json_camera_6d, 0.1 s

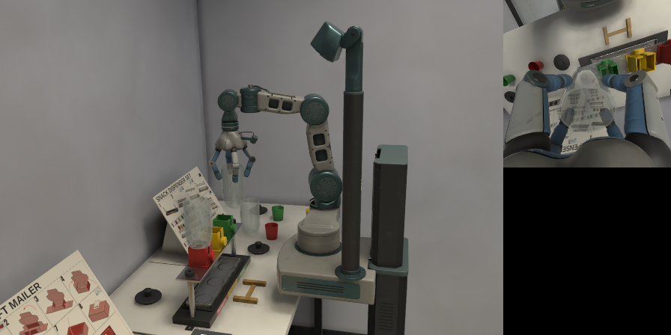R -67 23 1725, 4 96 28, -98 10 -19, 76, tips 0 -47 157, 48 0 157, 0 48 157, -48 0 157. Base. Camera 851, -4 -96 -28
{"arm": {"position": [-0.067, 0.023, 1.725], "rotation": [0.211, 0.261, -0.942, -0.977, 0.098, -0.191], "gripper": 0.076, "thumb": [0.000, -0.047, 0.157], "index": [0.048, 0.000, 0.157], "middle": [0.000, 0.048, 0.157], "ring": [-0.048, 0.000, 0.157]}, "base": [0.000, 0.000, 0.000]}

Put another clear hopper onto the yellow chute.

{"arm": {"position": [-0.094, 0.022, 1.679], "rotation": [0.298, 0.253, -0.921, -0.954, 0.119, -0.276], "gripper": 0.062, "thumb": [0.000, -0.033, 0.153], "index": [0.025, 0.000, 0.151], "middle": [0.000, 0.024, 0.151], "ring": [-0.024, 0.000, 0.150]}, "base": [0.000, 0.000, 0.000]}
